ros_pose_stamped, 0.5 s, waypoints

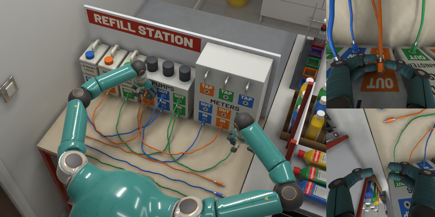R 476 -302 238, 24 -4 -97, 19 98 0, 30, tips 0 -24 129, 12 23 131, -12 23 130. L 663 245 125, 20 1 -98, 1 100 2, 15, tips 0 17 128, 12 -15 130, -12 -16 130. Base. Camera -492 -436 1623, 57 29 -77, 42 -91 -3
right_pose: {position: {x: 0.4764, y: -0.3019, z: 0.2385}, orientation: {x: 0.095, y: 0.988, z: -0.010, w: 0.123}}
right_gripper: {position: 0.0298}
right_thumb: {thumb_x: 0.0000, thumb_y: -0.0238, thumb_z: 0.1295}
right_index: {index_x: 0.0115, index_y: 0.0230, index_z: 0.1309}
right_middle: {middle_x: -0.0115, middle_y: 0.0232, middle_z: 0.1301}
left_pose: {position: {x: 0.6631, y: 0.2451, z: 0.1248}, orientation: {x: 0.008, y: 0.995, z: 0.008, w: 0.099}}
left_gripper: {position: 0.0147}
left_thumb: {thumb_x: 0.0000, thumb_y: 0.0165, thumb_z: 0.1282}
left_index: {index_x: 0.0115, index_y: -0.0148, index_z: 0.1296}
left_middle: {middle_x: -0.0115, middle_y: -0.0159, middle_z: 0.1299}
base: {forward: 0.0000, left: 0.0000, turn_left: 0.000}

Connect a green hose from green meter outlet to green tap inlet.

right_pose: {position: {x: 0.4760, y: -0.3015, z: 0.2380}, orientation: {x: 0.097, y: 0.988, z: -0.010, w: 0.123}}
right_gripper: {position: 0.0296}
right_thumb: {thumb_x: 0.0000, thumb_y: -0.0237, thumb_z: 0.1295}
right_index: {index_x: 0.0115, index_y: 0.0234, index_z: 0.1302}
right_middle: {middle_x: -0.0115, middle_y: 0.0239, middle_z: 0.1299}
left_pose: {position: {x: 0.6619, y: 0.2448, z: 0.1278}, orientation: {x: 0.008, y: 0.995, z: 0.008, w: 0.100}}
left_gripper: {position: 0.0295}
left_thumb: {thumb_x: 0.0000, thumb_y: 0.0244, thumb_z: 0.1294}
left_index: {index_x: 0.0115, index_y: -0.0229, index_z: 0.1304}
left_middle: {middle_x: -0.0115, middle_y: -0.0230, middle_z: 0.1311}
base: {forward: 0.0002, left: 0.0000, turn_left: 0.000}
